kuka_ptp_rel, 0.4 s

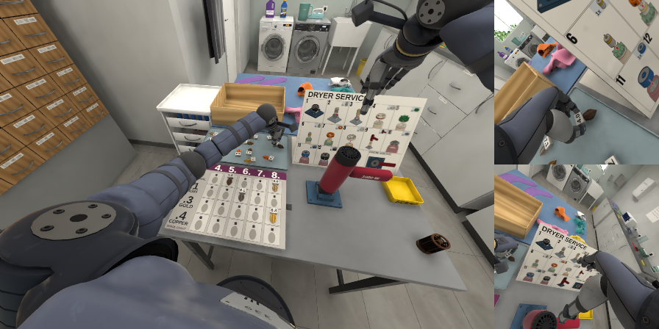R joints 99 18 -68 80 -118 97 -124, 622 -48 341, 0 0 -100, 100 0 0, 96, tips 15 -12 123, 21 106 124, 4 106 125, -13 107 122, -28 104 102. L joints 53 23 -41 70 34 -69 21, 706 185 35, 0 0 -100, -99 12 0, 10, tips 15 -29 124, 15 -65 126, 6 -44 74, -10 -40 66, -22 -39 60. Torso joints 661. Base. Head 27 49. Camera 120 36 549, 58 30 -75, 46 -89 0

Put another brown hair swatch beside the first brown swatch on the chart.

L: PTP_REL {A1 -4.92, A2 10.55, A3 3.73, A4 14.47, A5 12.51, A6 -3.10, A7 -11.61}
L: GRIP(0.0)
L: SET_thumb({thumb_x 0.6, thumb_y -6.3, thumb_z -1.5})
L: SET_index({index_x 1.4, index_y 5.5, index_z -1.5})
L: SET_middle({middle_x 0.1, middle_y -0.2, middle_z -3.5})
L: SET_ring({ring_x 0.0, ring_y 0.0, ring_z -3.9})
L: SET_little({little_x 0.7, little_y -0.4, little_z -2.9})
